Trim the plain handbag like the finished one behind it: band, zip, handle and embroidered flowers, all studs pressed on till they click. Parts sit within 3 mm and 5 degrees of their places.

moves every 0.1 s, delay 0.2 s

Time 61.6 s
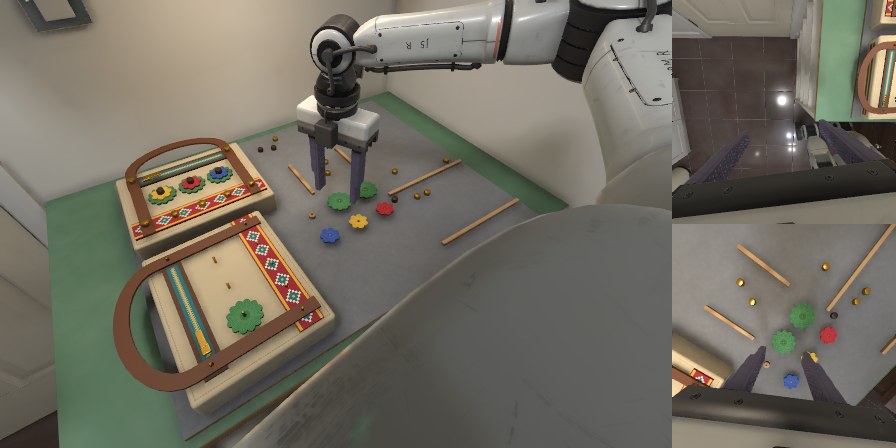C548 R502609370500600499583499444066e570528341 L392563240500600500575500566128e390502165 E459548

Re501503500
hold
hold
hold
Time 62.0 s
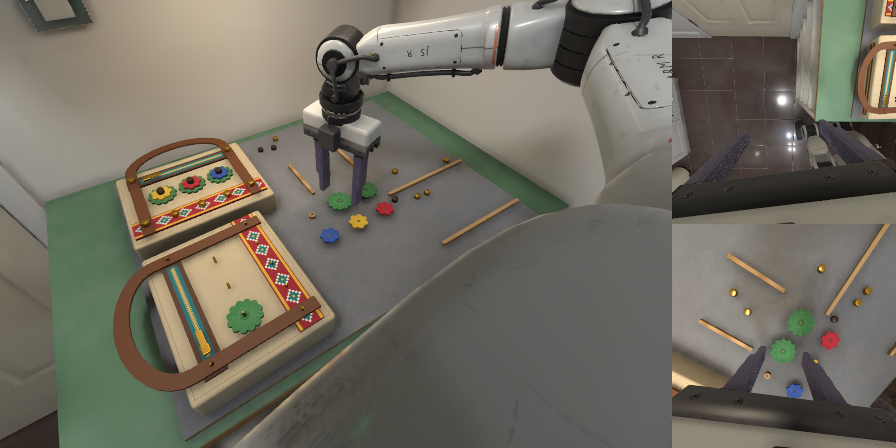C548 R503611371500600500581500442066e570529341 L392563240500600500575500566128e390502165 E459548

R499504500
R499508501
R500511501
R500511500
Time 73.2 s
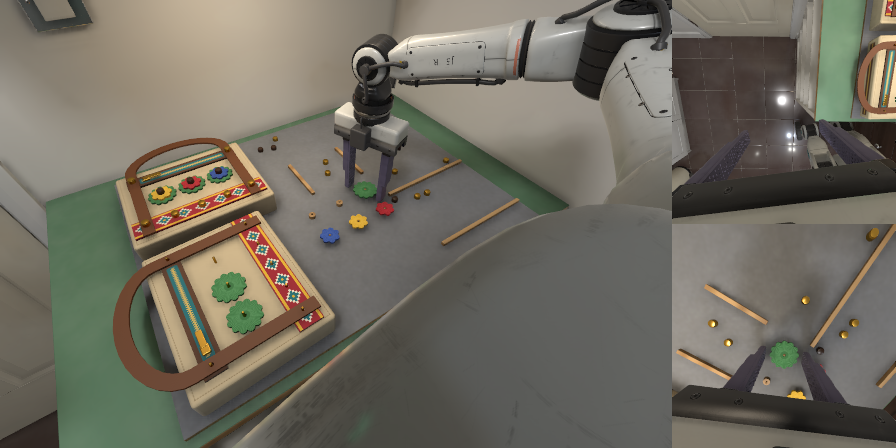C548 R516617380500600500582500443047e576531339 L392562240500600500575500566128e390502165 E459548

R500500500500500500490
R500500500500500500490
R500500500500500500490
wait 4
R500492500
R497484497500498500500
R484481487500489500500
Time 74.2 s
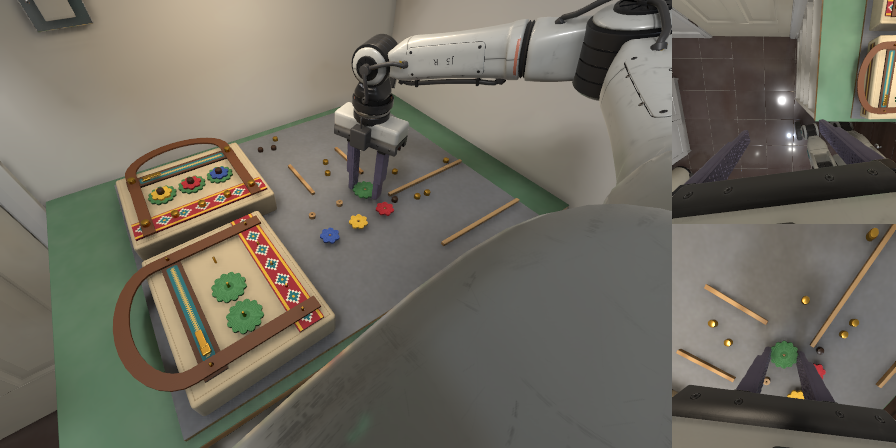C548 R516616379500600500582500443046e577531338 L392562240500600500575500566128e390502165 E459548

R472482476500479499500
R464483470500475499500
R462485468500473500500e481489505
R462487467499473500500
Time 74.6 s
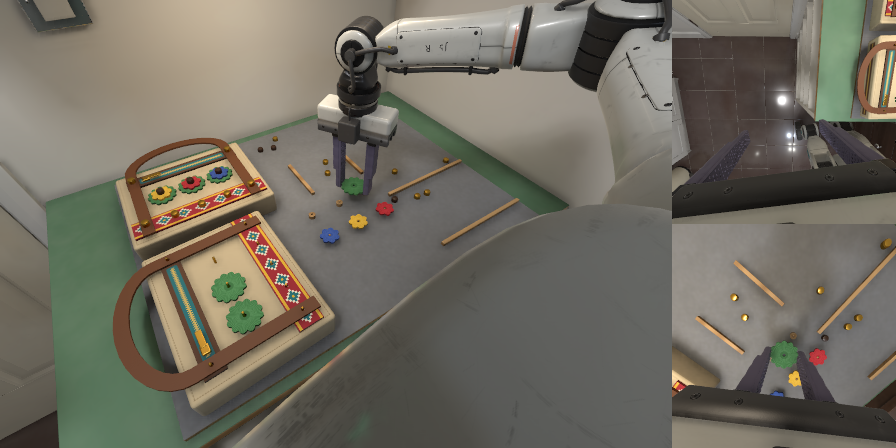C548 R505608371500600500594500466047e573528340 L392562240500600500575500566128e390502165 E459548

R462487467499473500500
R462487467499472501500
R462487468500473501500
R462489467500473500500
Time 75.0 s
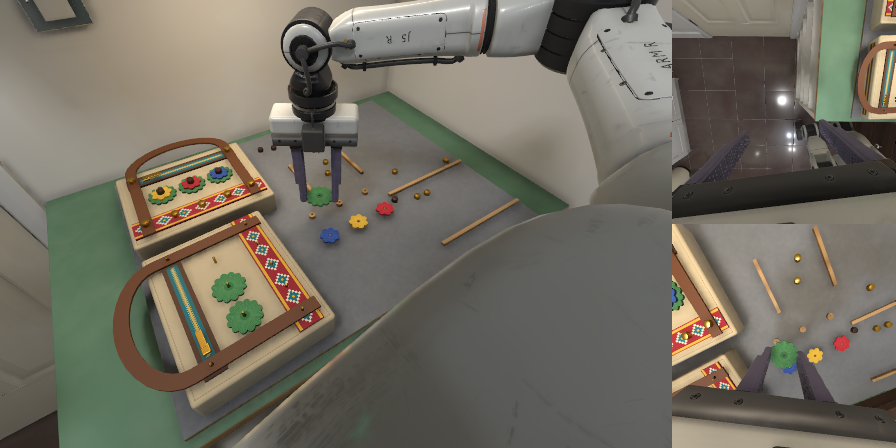C548 R489602357500600500600500507046e562524342 L392563240500600500575500566128e390501165 E459548

R461492467500472500500e464491501
R461496467499472500500
R461498467499472500500
R461500466500472500500
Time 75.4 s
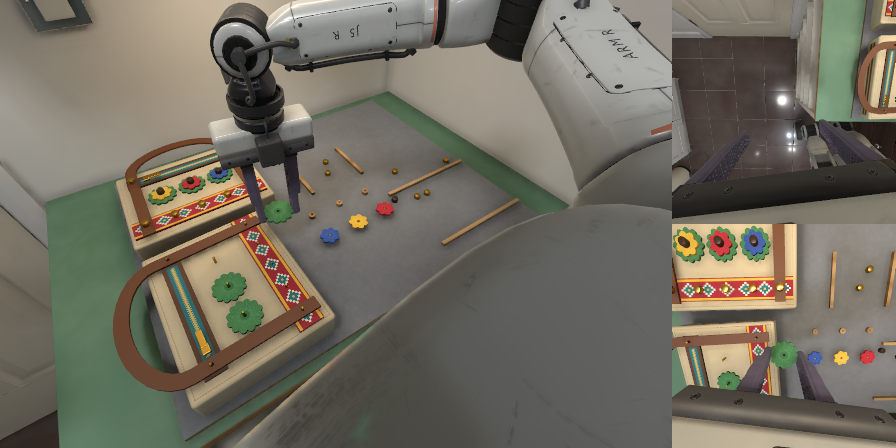C548 R471598342500600500588499548046e546521343 L392563240500600500575500566128e390501165 E459548

R462500468500473501500
R468503472500477501500
R475506479500483501500
R486508489499490501500
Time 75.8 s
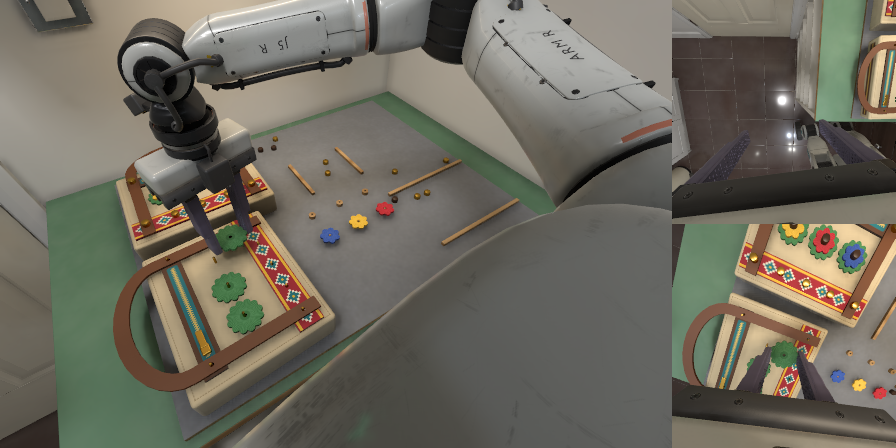C548 R455599329501600500562499578046e529522341 L392563240500600500575500566128e390502165 E459548

R496507497
R500504500500500500500
R500502500
hold
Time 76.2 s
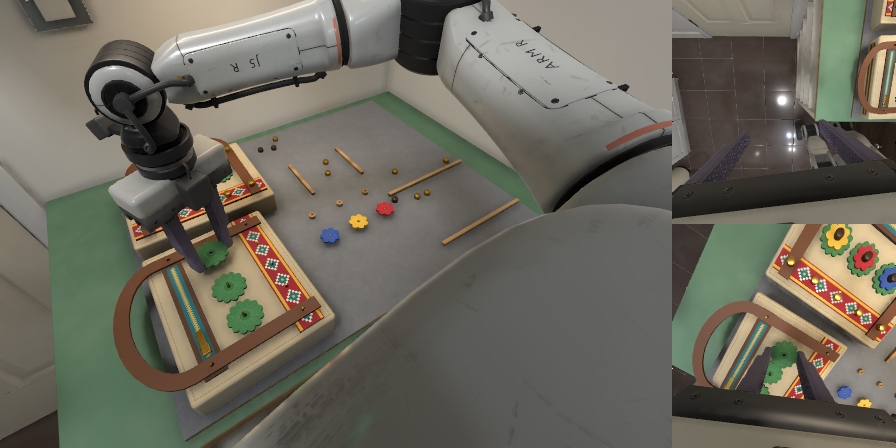C548 R452601326500600500555500583046e525524340 L392563240500600500575500566128e390502165 E459548

hold
hold
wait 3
R501500500501500501500
R501501501
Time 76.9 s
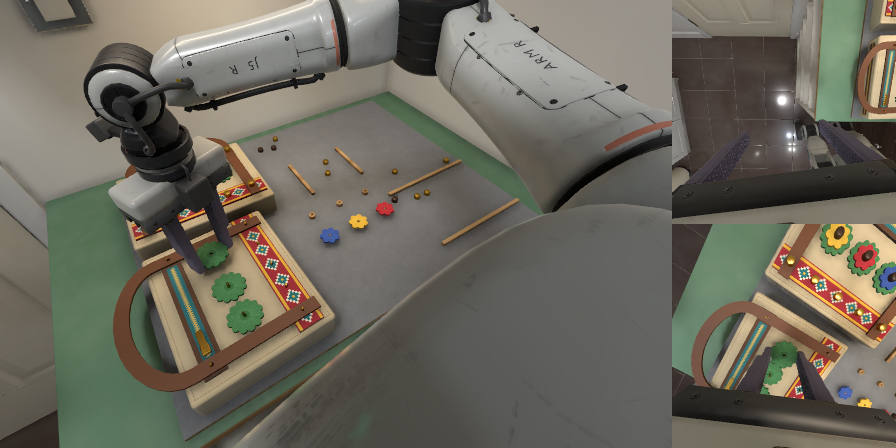C548 R452602326500600500555500583046e525524340 L392563240500600500575500566128e390502165 E459548

R501503501
R500504500
R500505500
R500505500
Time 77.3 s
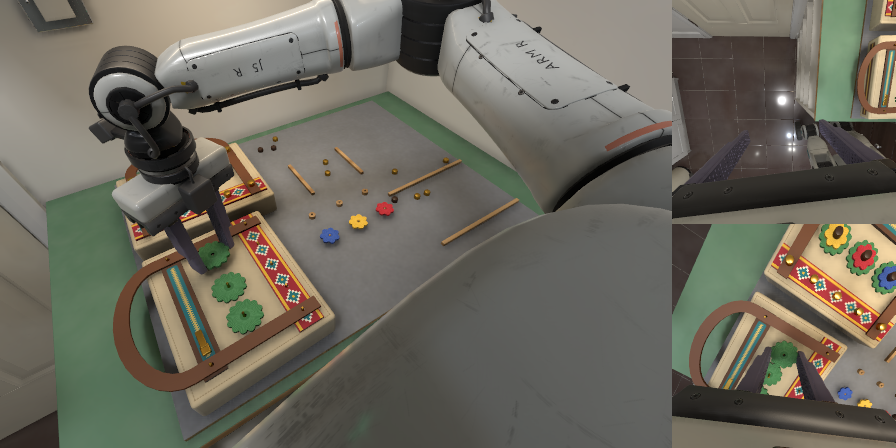C548 R452603326499600501555500583046e525524340 L392563240500600500575500566128e390502165 E459548

R500506500
R500506500
R500505500
R500505500
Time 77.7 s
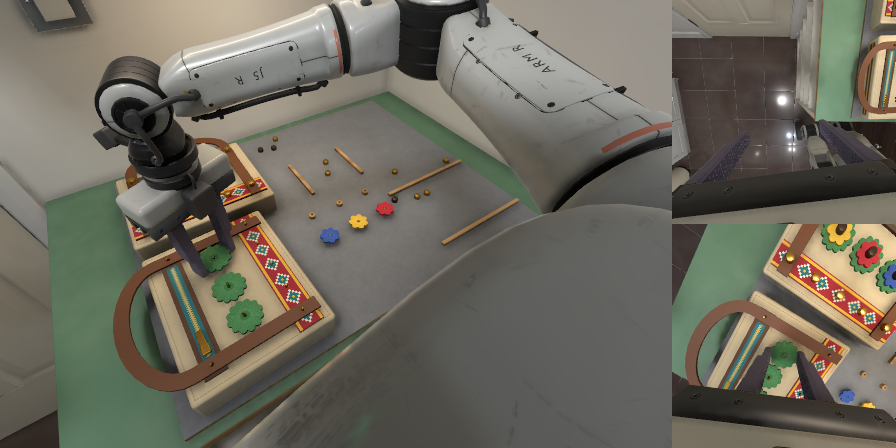C548 R452605326500600501555500583046e525526340 L392563240500600500575500566128e390502165 E459548

R500504500
R500503500
hold
hold
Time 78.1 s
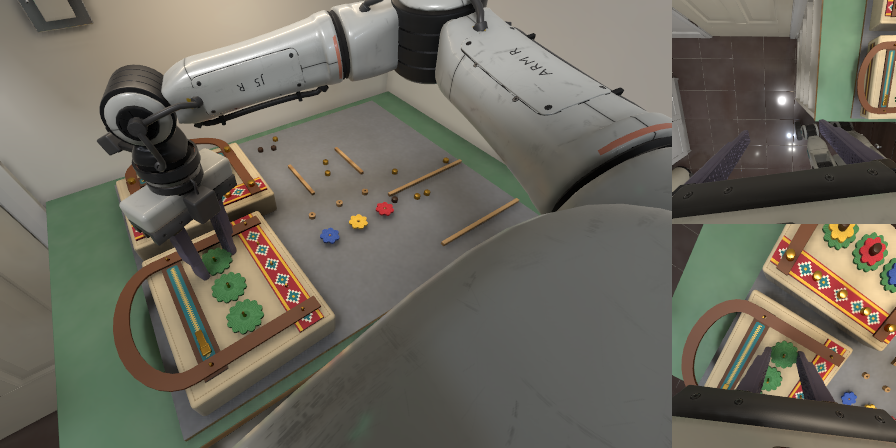C548 R452606326499600500555500583046e525526340 L392563240500600500575500566128e390502165 E459548

R500500500
hold
hold
hold
R500500500500500500514
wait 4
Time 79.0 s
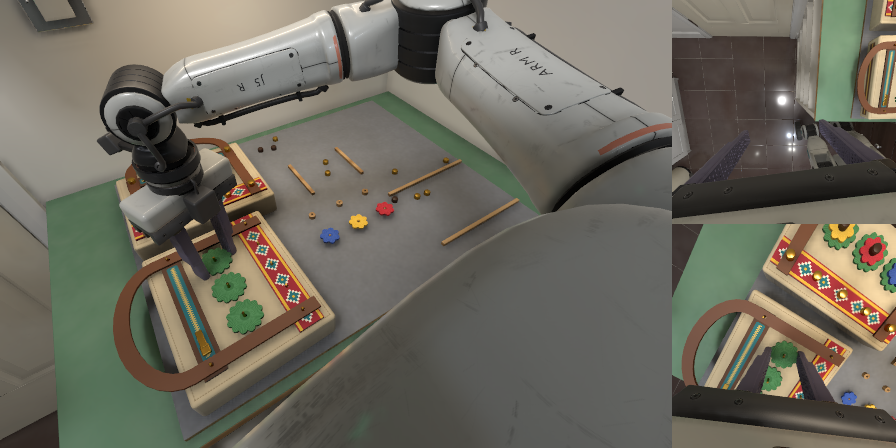C548 R452606326500600501555500583057e525526340 L392563240500600500575500566128e390502165 E459548

hold
R500498500
R500491500
R504484502500504500491
R515482507500515500500
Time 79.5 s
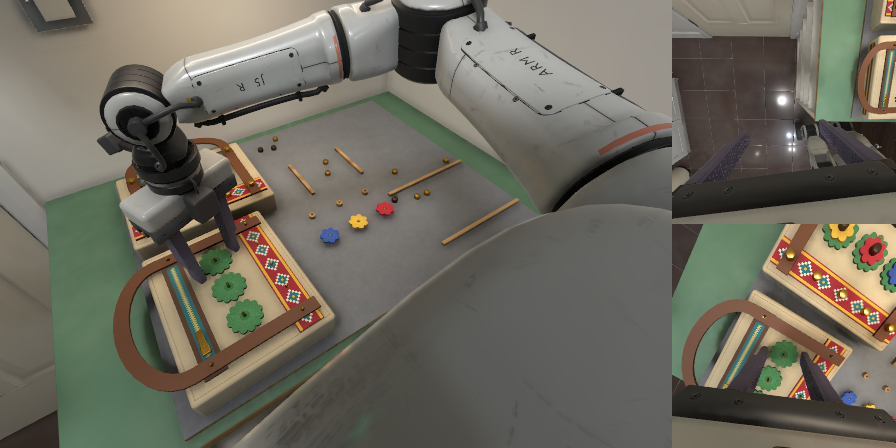C548 R452606326500600501555500583060e525525340 L392563240500600500575500566128e390502165 E459548

R525484512500525500500
R530491515500530500500
R531498515500531500500
R531501515500531499500
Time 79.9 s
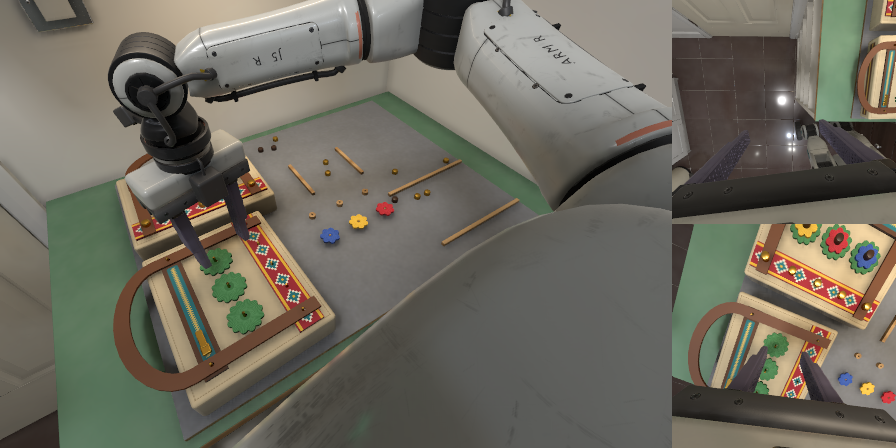C548 R459598329499600501575500566051e535522342 L392563240500600500575500566128e390502165 E459548

R531500515499531499500e530497502
R531500515499531500500
R530501515500531500500
R530503515500532499500
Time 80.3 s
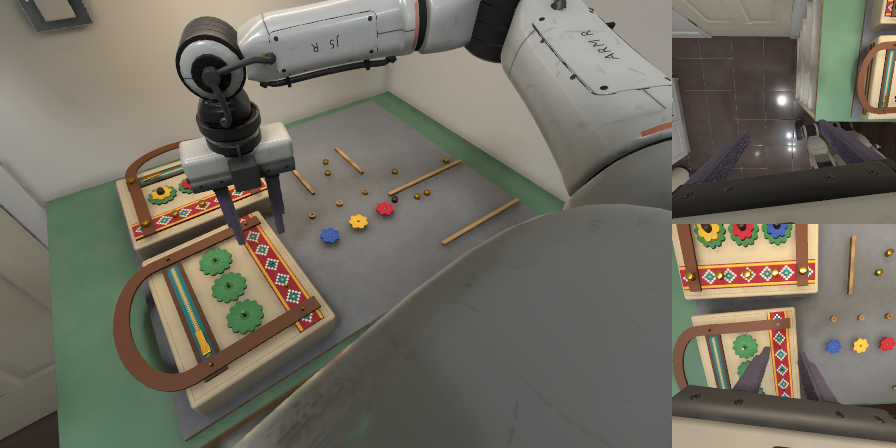C548 R473599336500600500597500524051e550522343 L392563240500600500575500566128e390502165 E459548

R530507515500532499500
R531513514500531500500
R530518514500529500500
R526520513499526500500
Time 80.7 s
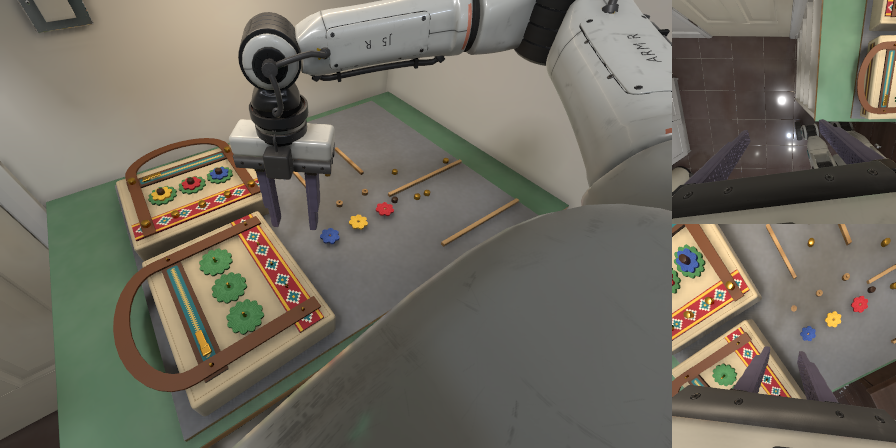C548 R487601342500600501597500476051e563525342 L392563240500600500575500566128e390502165 E459548

R520519510500521500500e517505496
R512516505500512500500
R504511502500504500500
R501507501
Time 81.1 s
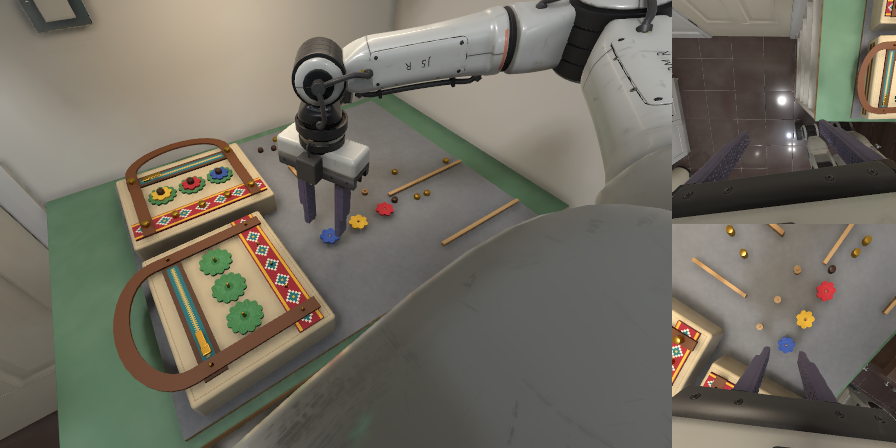C548 R497609347500600500583500444051e571527340 L392563240500600500575500566128e390502165 E459548

hold
hold
hold
hold
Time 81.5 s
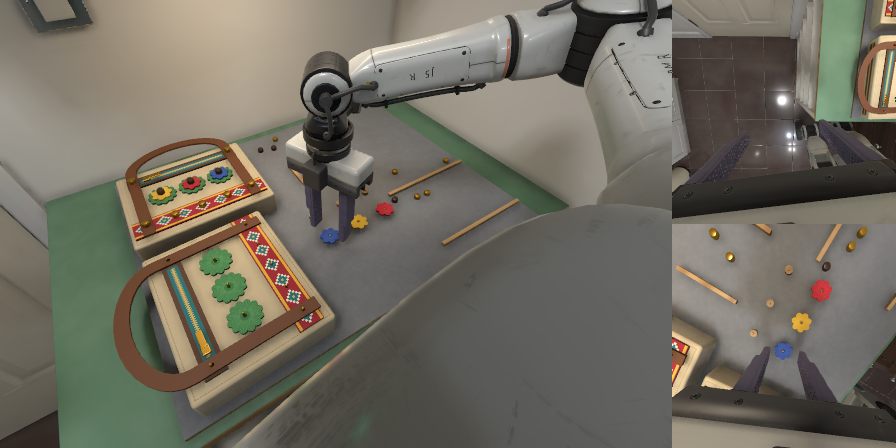C548 R498612347500600500582500442051e571528340 L392563240500600500575500566128e390502165 E459548

R499504500
R499509501
R500511501
R501511501
R500508501
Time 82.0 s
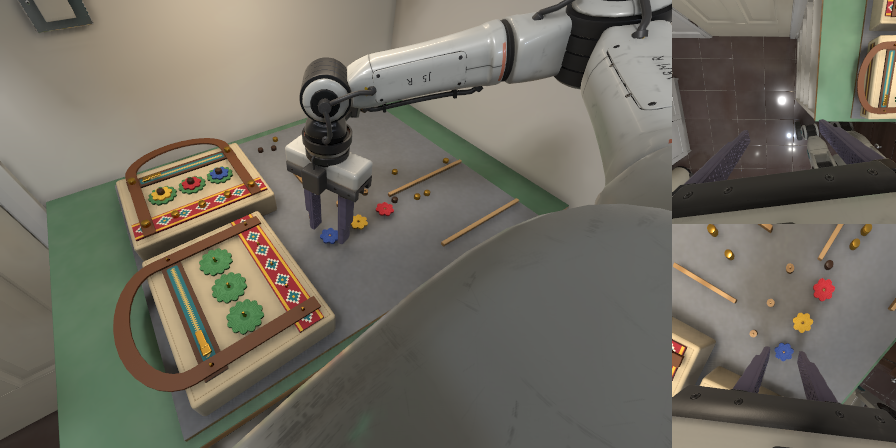C548 R497615348500600500582500443051e570529341 L392563240500600500575500566128e390502165 E459548

R500505500
hold
R500501500
R500501500500500500460
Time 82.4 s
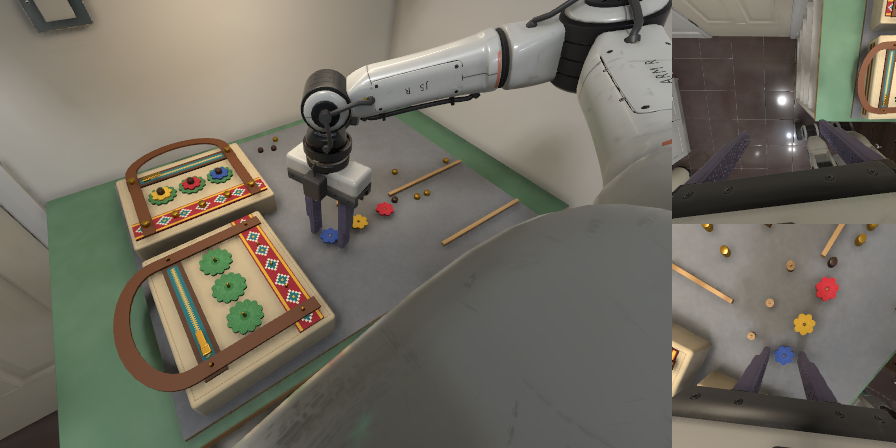C548 R497617348500600500582500443051e570530341 L392563240500600500575500566128e390502165 E459548

R500500500500500500460
R500500500500500500460
R500500500500500500460
R500500500500500500467
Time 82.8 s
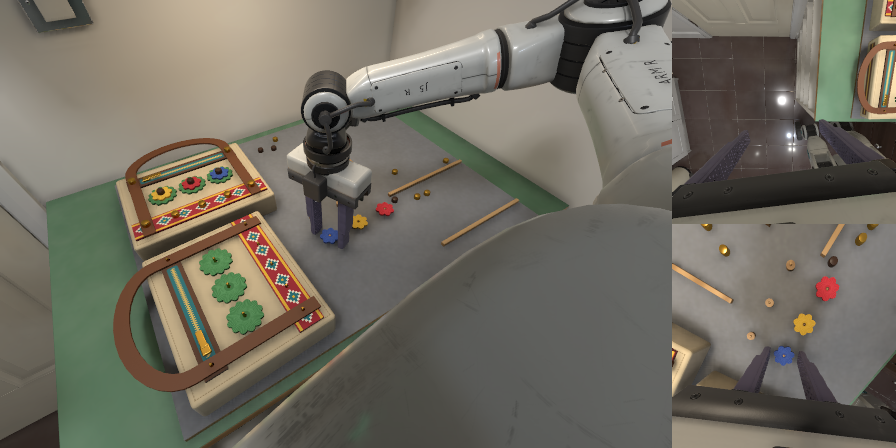C548 R497617348500600500582500443033e569530341 L392563240500600500575500566128e390502165 E459548

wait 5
R500492500
R497482499500497500500
R487475493500487500500
R476472488500476500500
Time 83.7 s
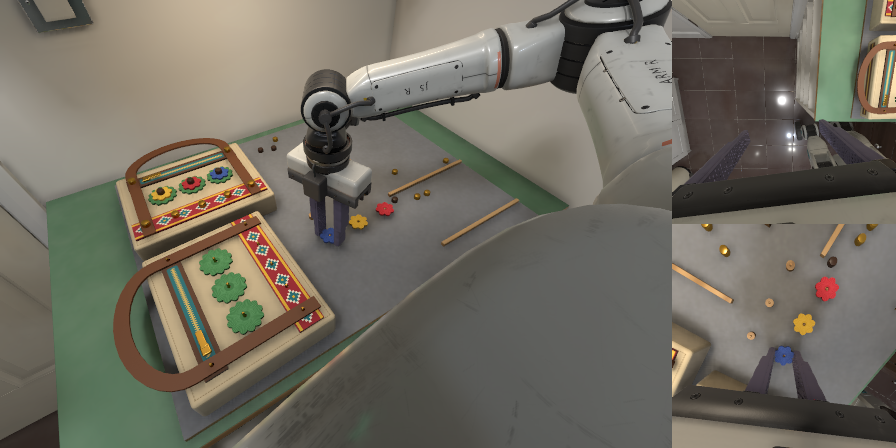C548 R497615348500600500582500443032e570529341 L392563240500600500575500566128e390502165 E459548

R471472485500470500500
R469474485500469500500e471485503
R469482485500469500500
R469489485500468500500
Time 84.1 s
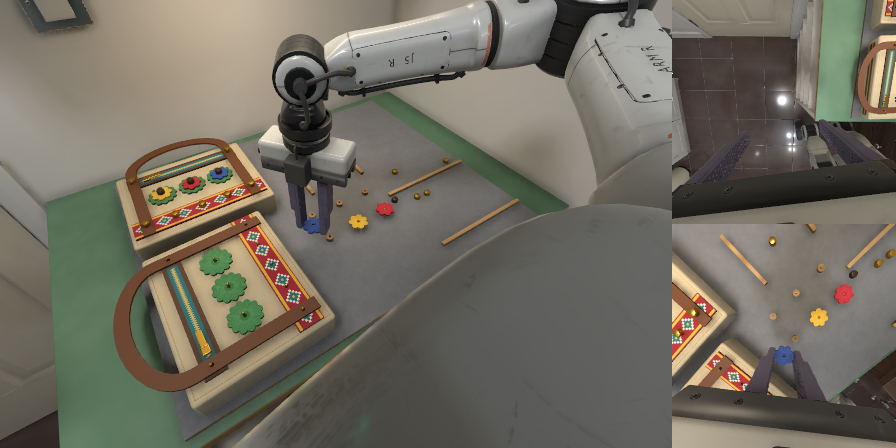C548 R487603343500600500597500476032e560524342 L392563240500600500575500566128e390502165 E459548

R469496485500468500500
R469499485500469500500
R469500485500469500500
R469499485500468501500
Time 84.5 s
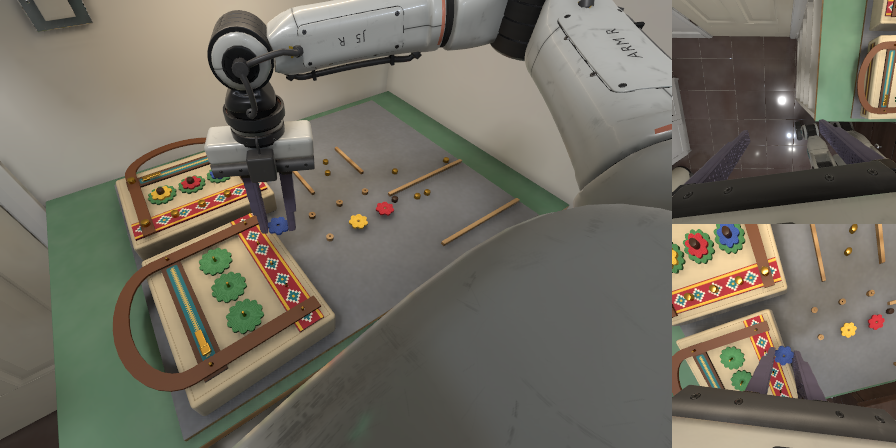C548 R473599336501600500597499524032e545522343 L392562240500600500575500566128e390501165 E459548

R469499485500468501500e468498495
R470500485500469500500
R473503487500472500500
R478506489500477501500
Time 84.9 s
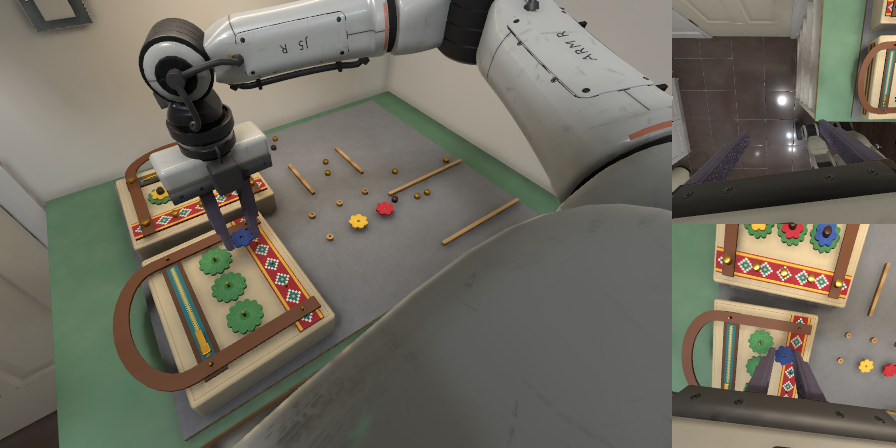C548 R459598330501600500575500566032e531522341 L392562240500600500575500566128e390501165 E459548

R487507494500487501500
R496507498500495501500
R500505499500499500500
R500502500
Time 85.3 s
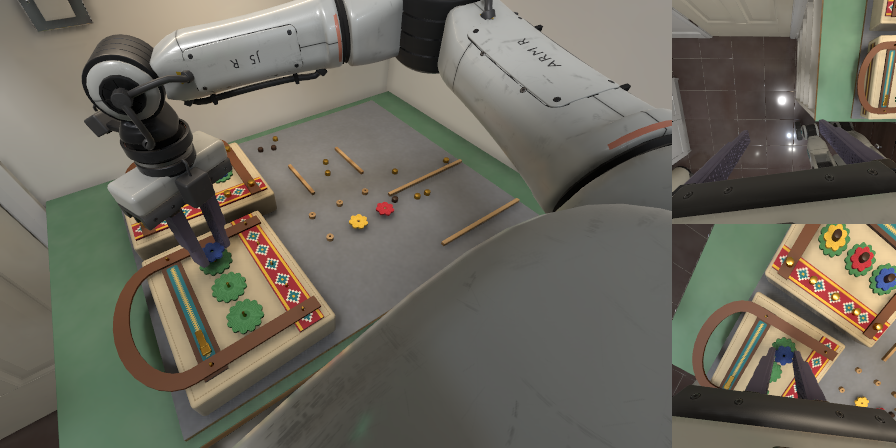C548 R452601326500600500554500584032e525524340 L392562240500600500575500566128e390501165 E459548

hold
hold
hold
hold
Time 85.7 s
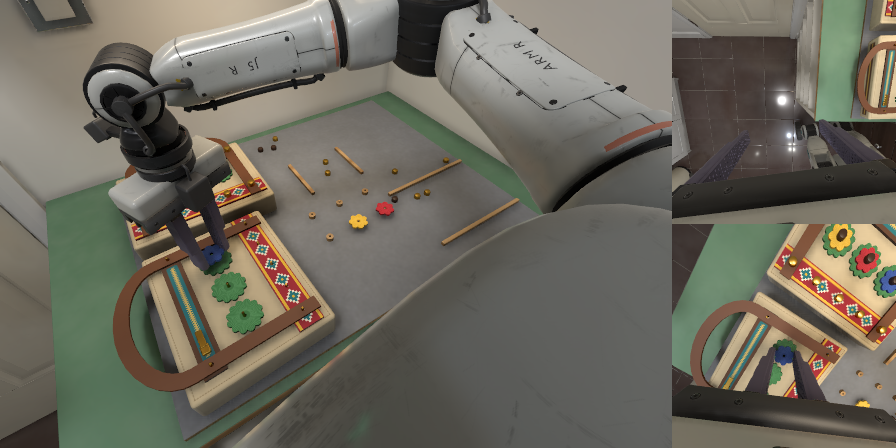C548 R452602326500600500553500585032e524524340 L392562240500600500575500566128e390502165 E459548

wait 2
R501501500499500501500
hold
R500502500
R499504500
R500505500
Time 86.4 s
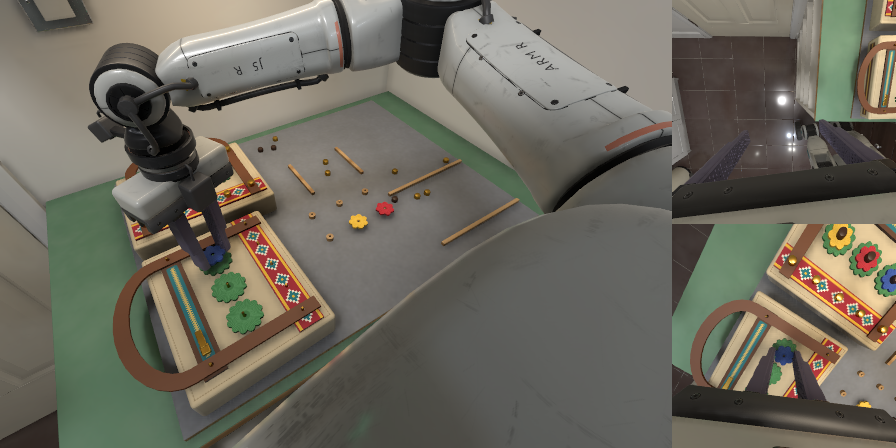C548 R452602326499600499553501585032e525525340 L392562240500600500575500566128e390502165 E459548

R500505500
R500505500
R500505500
R500505500
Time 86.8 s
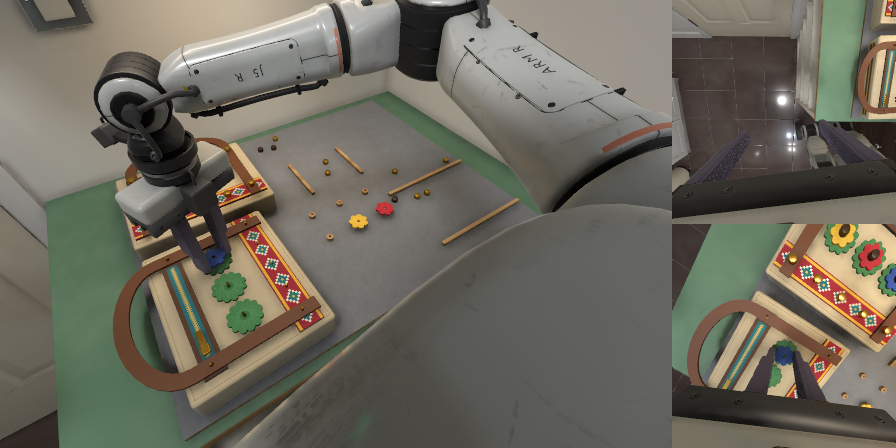C548 R452604326499600499553501585032e525526340 L392562240500600500575500566128e390502165 E459548

R500504500
hold
hold
R500500500
hold
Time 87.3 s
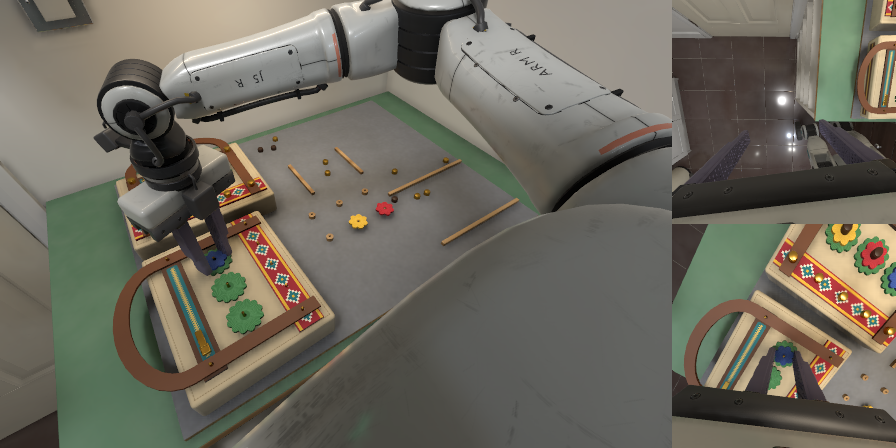C548 R452605326500600499553501585032e525526340 L392562240500600500575500566128e390501165 E459548

hold
hold
R500500500500500500513
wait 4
R500495500
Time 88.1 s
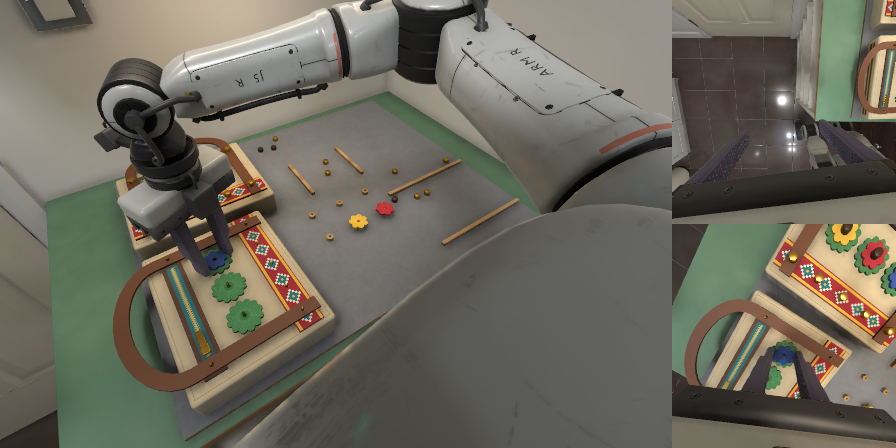C548 R452605326500600499553501585045e525526340 L392562240500600500575500566128e390502165 E459548

R502488501500501500506
R513484507500510500500
R527484514500522500500
R537490519500529500500
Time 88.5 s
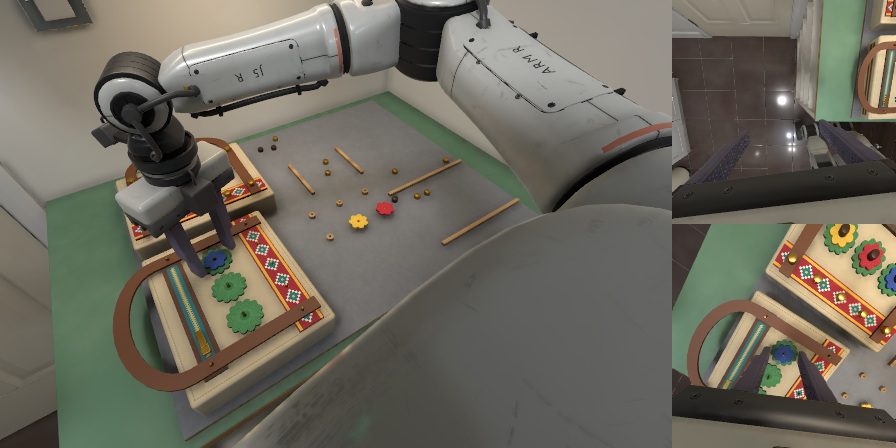C548 R453602326500600499555501583051e528524341 L392562240500600500575500566128e390502165 E459548

R540496521500531500500
R540500521500531499500
R540501521500531499500
R540502521500531499500e540499499
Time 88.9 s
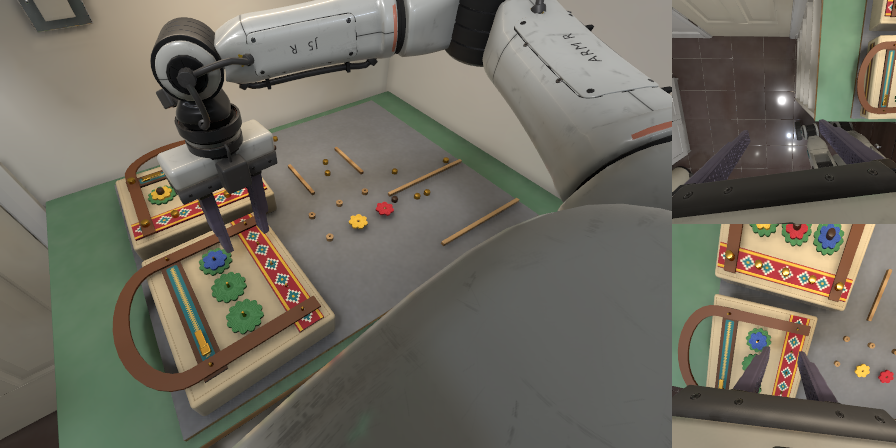C548 R469598334499600500585501552051e546523343 L392562240500600500575500566128e390502165 E459548

R540503521500531500500e540499496
R540507521500532500500
R540511521499532499500
R540513521499531499500
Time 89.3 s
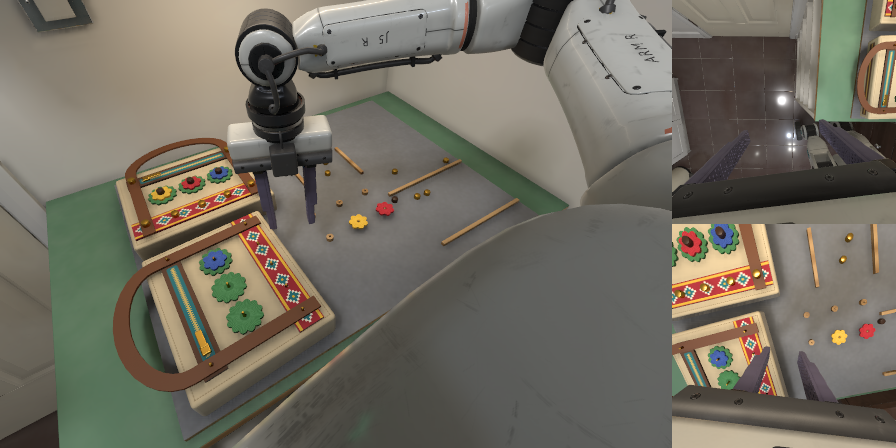C548 R486599343499600500600501507051e564524342 L392562240500600500575500566128e390502165 E459548

R540514520500531499500
R537515518501528499500
R532514517501525499500
R520513511500517500500
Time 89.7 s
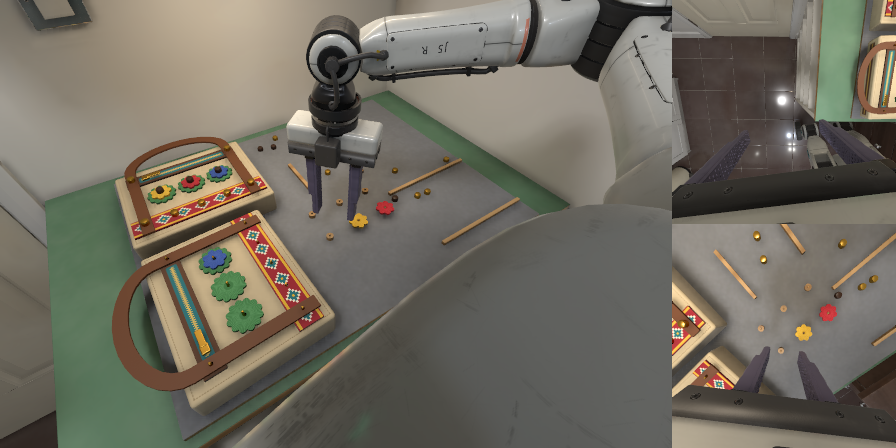C548 R504605352499600500592500460051e579528337 L392562240500600500575500566128e390501165 E459548

R509512505500507500500
R503509502500502499500
hold
R499501500
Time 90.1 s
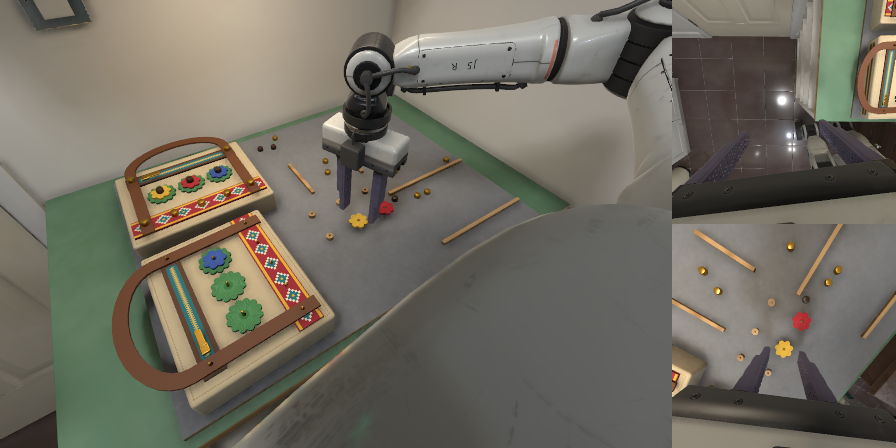C548 R511610356500600500582500442051e583530336 L392562240500600500575500566128e390501165 E459548

hold
hold
R500504500
R500508500
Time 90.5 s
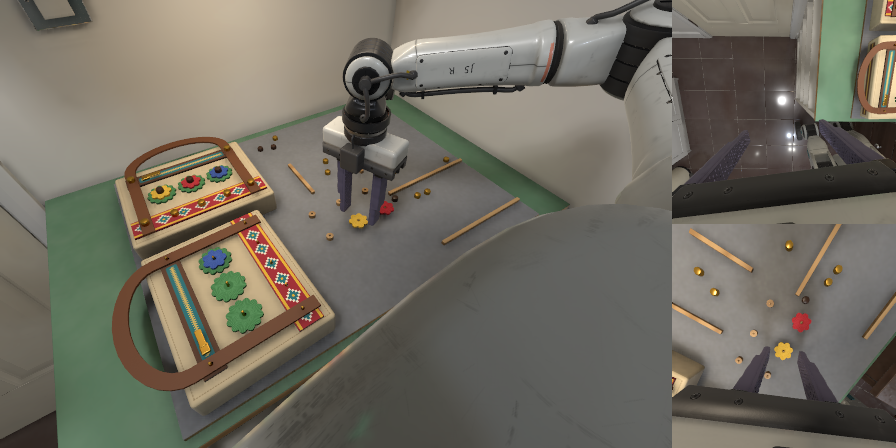C548 R511611356500600500581500442051e582530336 L392562240500600500575500566128e390501165 E459548

R499511501
R499511501e498498501
R499508500
R500504500
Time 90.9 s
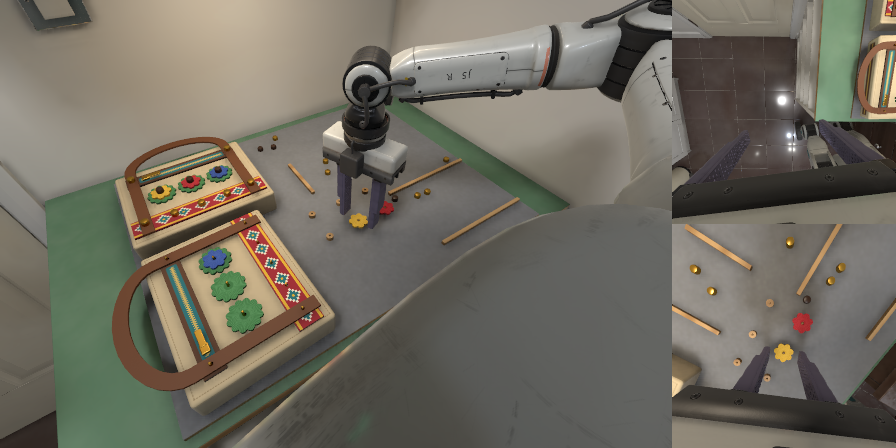C548 R511615356500600500582499442051e581531336 L392562240500600500575500566128e390501165 E459548

hold
R500501500
R500501500500500500460
R500500500500500500460
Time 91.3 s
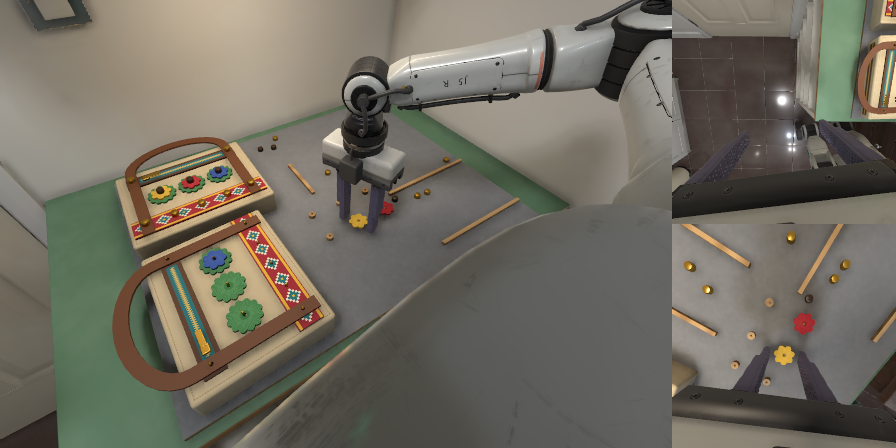C548 R511616356500600500582500442051e581531337 L392562240500600500575500566128e390501165 E459548

R500500500500500500460
hold
R500500500500500500463
hold
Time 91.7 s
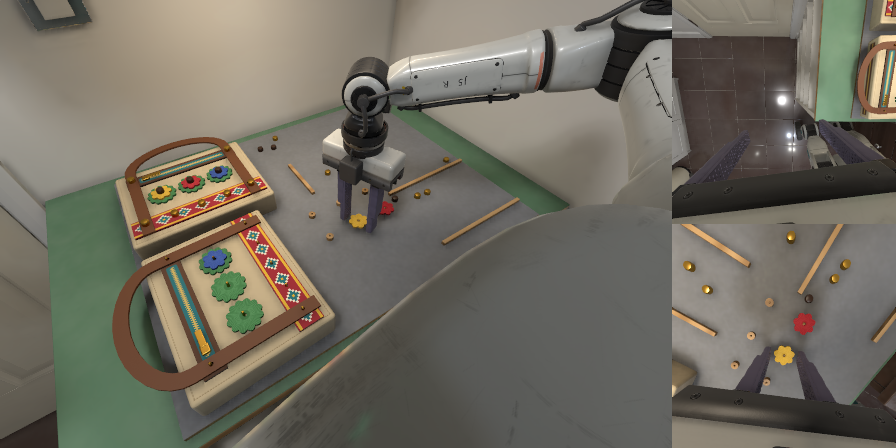C548 R511617356500600500582500442033e581531337 L392562240500600500575500566128e390501165 E459548

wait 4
R499492500
R497483497500497500500
R488478484500487500500
R478478471500476500500
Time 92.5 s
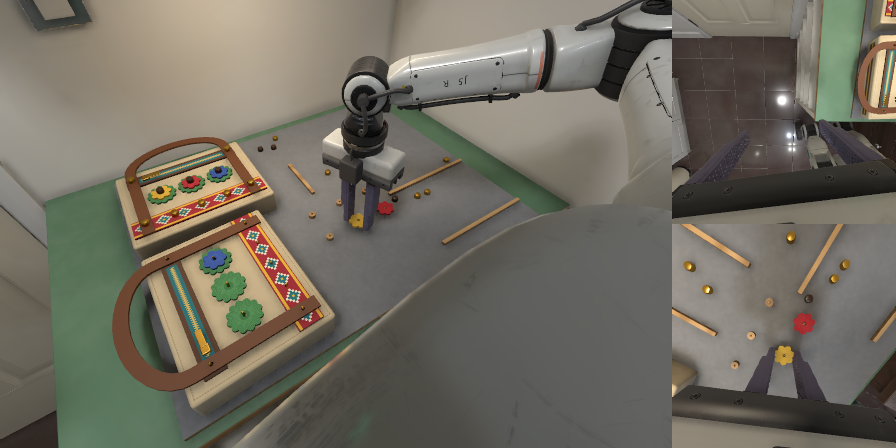C548 R511614356500600500582500443032e581530336 L392562240500600500575500566128e390501165 E459548

R472480465500470500500
R470481463500469500500
R471482462499468500500
R471483462499468500500e468486507
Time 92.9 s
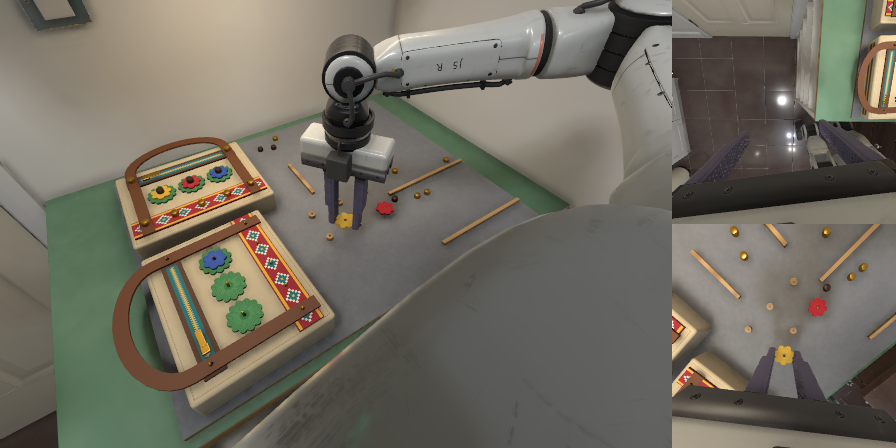C548 R501605344500600501597500476032e574527339 L392562240500600500575500566128e390501165 E459548

R470487462499469500500
R470492462500469500500
R471497462500468500500
R471499463499468500500
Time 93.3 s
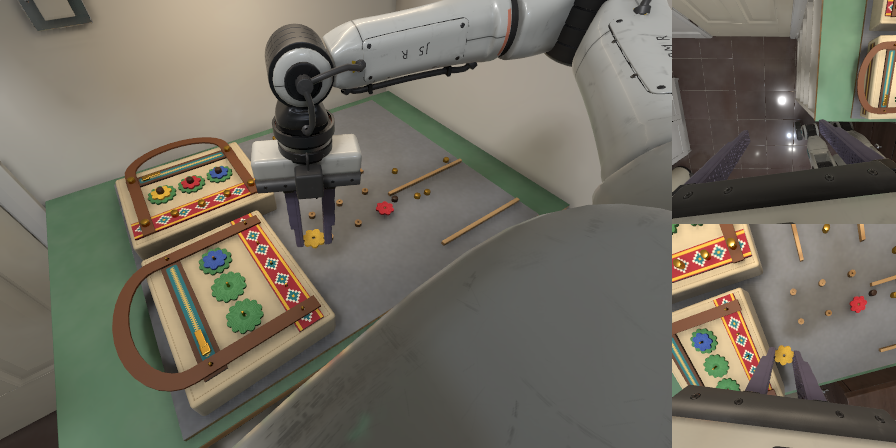C548 R488599328501600501597499524032e558522342 L392562240500600500575500566128e390501165 E459548

R470499463499469500500
R471500463499470501500e457495496
R475503468500473501500
R480505475500479501500
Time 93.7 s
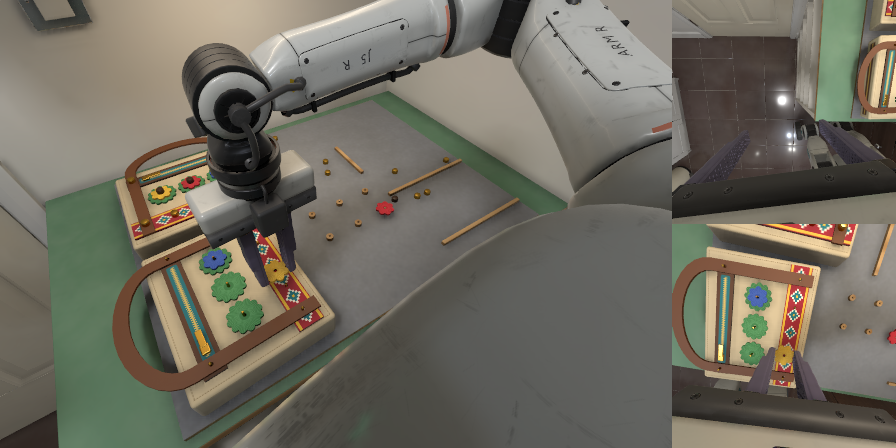C548 R475598311501600500575499566032e539520342 L392562240500600500575500566128e390501165 E459548

R488507485499488501500
R496507495
R500505500500500500500
hold
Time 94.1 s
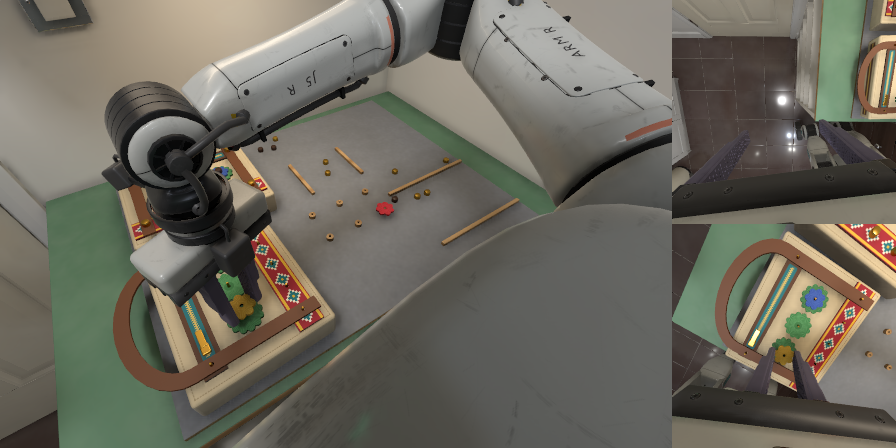C548 R468601302500600500555500584032e531522341 L392563240500600500575500566128e391502165 E459548

hold
hold
hold
hold
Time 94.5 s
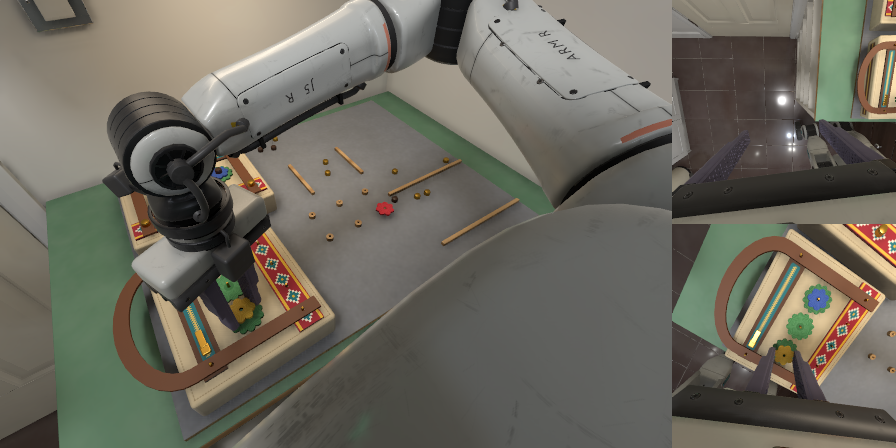C548 R468601302500600500555500583032e530522341 L392562240500600500575500566128e390502165 E459548

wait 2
R500501501499500499500
hold
R500503501
R500504500
R500505500
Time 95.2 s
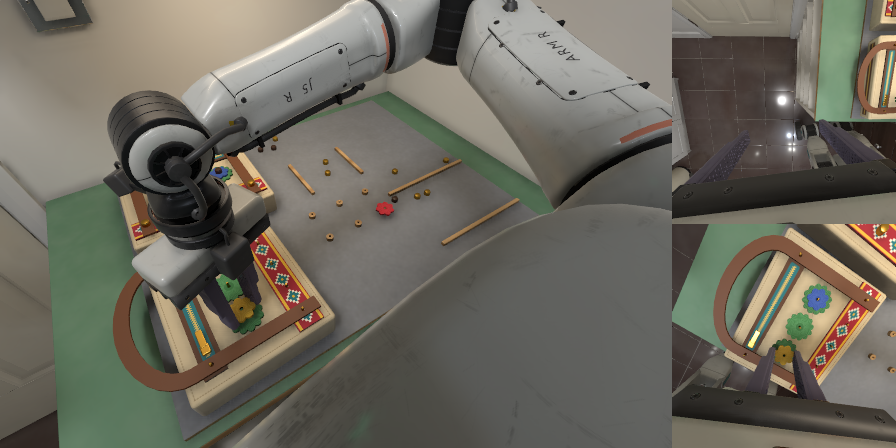C548 R468602302501600500555500583032e530522341 L392562240500600500575500566128e390502165 E459548

R500505500
R500506500
R500506500
R500505500
